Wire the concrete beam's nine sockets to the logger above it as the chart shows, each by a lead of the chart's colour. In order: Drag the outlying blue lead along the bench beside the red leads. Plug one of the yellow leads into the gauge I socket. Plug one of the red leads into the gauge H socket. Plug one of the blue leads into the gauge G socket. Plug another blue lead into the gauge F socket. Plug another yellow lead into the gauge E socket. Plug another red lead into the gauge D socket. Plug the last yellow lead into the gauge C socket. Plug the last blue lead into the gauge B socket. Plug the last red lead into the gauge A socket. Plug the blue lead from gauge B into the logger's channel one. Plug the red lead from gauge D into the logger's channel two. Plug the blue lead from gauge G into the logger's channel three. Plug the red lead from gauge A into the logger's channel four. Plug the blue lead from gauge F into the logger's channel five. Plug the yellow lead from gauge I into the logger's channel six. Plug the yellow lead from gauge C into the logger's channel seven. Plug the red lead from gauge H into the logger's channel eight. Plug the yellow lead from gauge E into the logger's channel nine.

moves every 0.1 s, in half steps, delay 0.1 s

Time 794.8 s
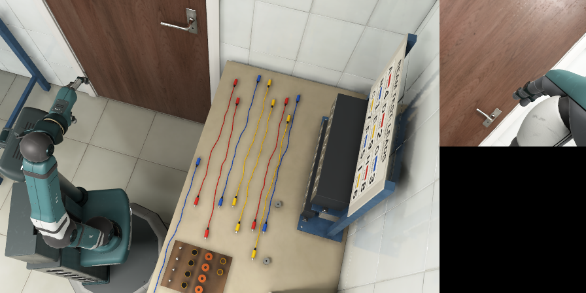C567 R391768398510588547526452584096t515488623i521606624m504606625e373817312

hold
Rm500498500
Ri498500500m500481499
Ri496500500m500456485
Ri495500500m501445462
Rm502458456
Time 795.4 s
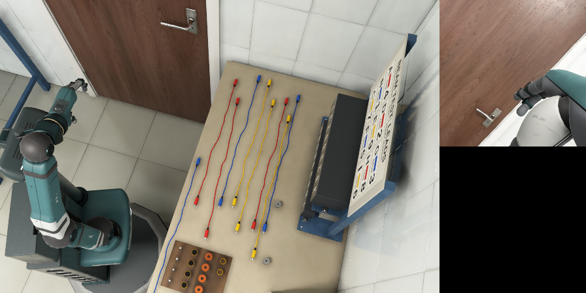C567 R391768398510588547527452584086t515488623i518605624m504573618e373817312

Ri498500500m502482468
Rm501496487
Rm500499494
Rm500500496
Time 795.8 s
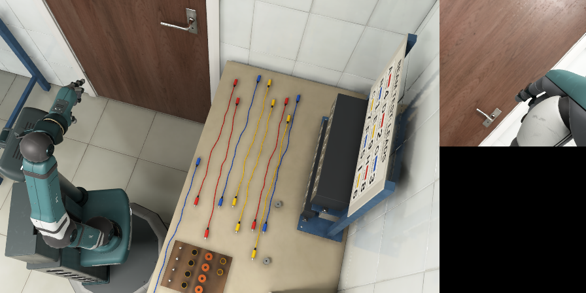C567 R391768398510588547527452584072t515488623i516605624m506544579e373817312

R500498500
R500494500m500500498e500494500
R500486500e501486498
R500478500e499478498
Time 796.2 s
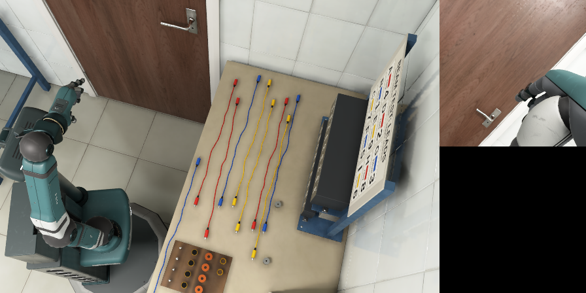C567 R391767398510588547527452584072t515488623i516605624m506544575e373817313

R500474500e501472498
R500468500e501466498
R500460500e500460500
R500454500e501456504
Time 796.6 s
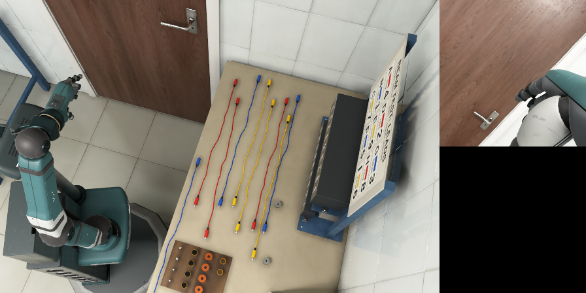C567 R391761398510588547527452584072t515488623i516605624m506544574e373811313

R500450500e503456511
R500450500e503456513
R500454500e502456509
R501458498e500458500
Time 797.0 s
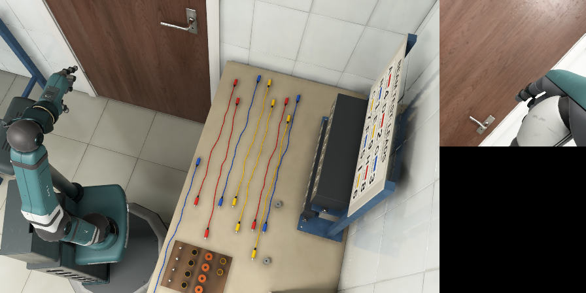C567 R391750398510588547527452584072t515488623i516605624m506544574e373802315

R500460500e499460498
R500458500e500458500
R500458500e500458500
R500456500e499458502
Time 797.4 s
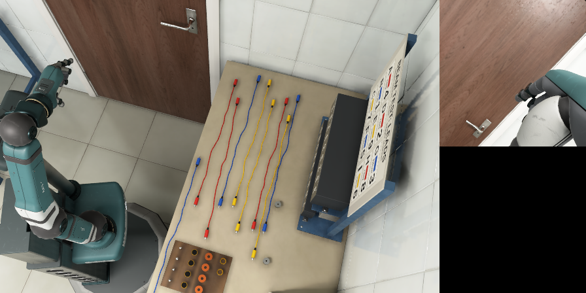C567 R391741398510588547527452584072t515488623i516605624m506544574e373793315

R500458500e499458498
R500458500e499458498
R501456498e499458502
R500458500e499458502
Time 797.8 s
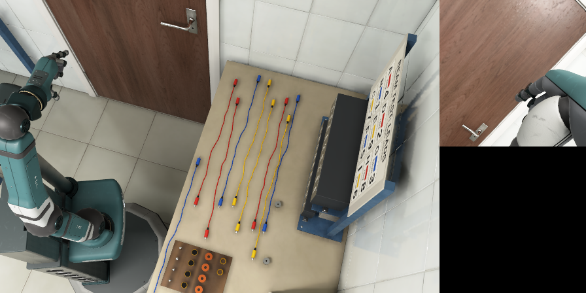C567 R391732398510588547527452584072t515488623i516605624m506544574e373784315

R500460500e501460498
R500460500e499460498
R500460500e499460498
R500460500e499460498
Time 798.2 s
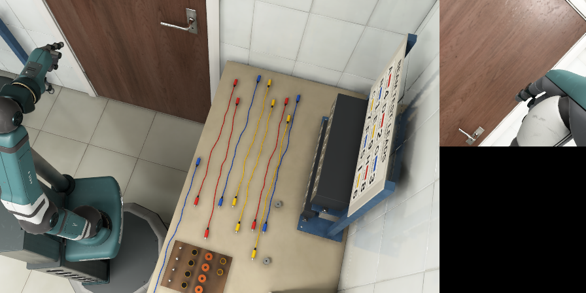C567 R391723398510588547527452584072t515488623i516605624m506544574e373775315

R500460500e499460498
R500456500e501458502
R500456500e500458500
R500456500e500456500
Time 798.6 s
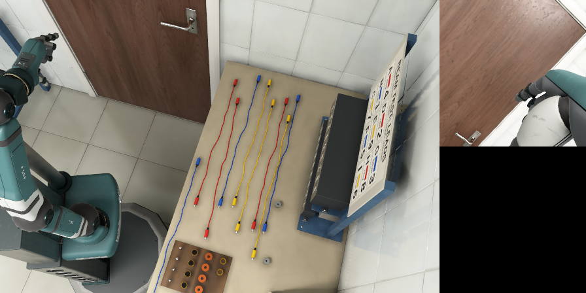C567 R391714398510588547527452584072t515488623i516605624m506544574e373766315

R501458498e499458498
R500460500e499458496
R500458500e501458498
R500456500e501458502
